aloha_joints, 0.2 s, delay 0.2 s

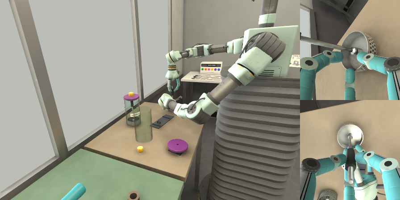R joints 83 27 -91 90 116 -103 -44, 533 -119 167, 0 0 -100, -76 65 0, 19, tips 0 -15 145, 16 9 147, -17 8 147. L joints 37 15 -51 74 100 -55 15, 532 -84 50, 15 -86 -49, -90 9 -43, 28, tips 0 22 146, 19 -10 146, -19 -11 147. Torso joints 440. Base. Camera 164 1010 520, 42 -84 -34, -90 -43 -5
[0.647, 0.258, -0.898, 1.290, 1.742, -0.957, 0.270, 0.20, 0.000, 0.022, 0.146, 0.019, -0.010, 0.146, -0.019, -0.011, 0.147, 1.455, 0.465, -1.592, 1.569, 2.026, -1.802, -0.761, 0.13, 0.000, -0.015, 0.145, 0.016, 0.009, 0.147, -0.017, 0.008, 0.147, 0.440, 0.000, 0.000, 0.000]

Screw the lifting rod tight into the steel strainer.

[0.642, 0.256, -0.901, 1.279, 1.739, -0.960, 0.261, 0.24, 0.000, 0.028, 0.148, 0.019, -0.011, 0.146, -0.024, -0.008, 0.147, 1.357, 0.460, -1.435, 1.570, 2.012, -1.957, -1.747, 0.13, 0.000, -0.015, 0.146, 0.016, 0.009, 0.147, -0.017, 0.008, 0.147, 0.440, 0.000, 0.000, 0.000]
